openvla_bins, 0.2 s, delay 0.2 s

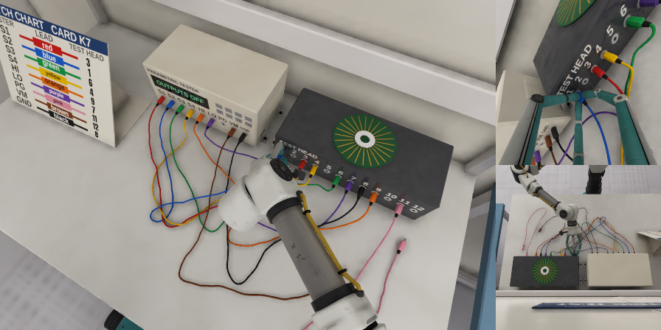R 88 -29 757, 32 -35 88, -26 86 43, 7, tips 0 -3 196, 10 8 199, -12 7 199. Base. Camera 724, 0 -45 -89

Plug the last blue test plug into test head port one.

125 129 116 128 128 128 18 128 126 128 129 128 128 128 128 128 128 128 128
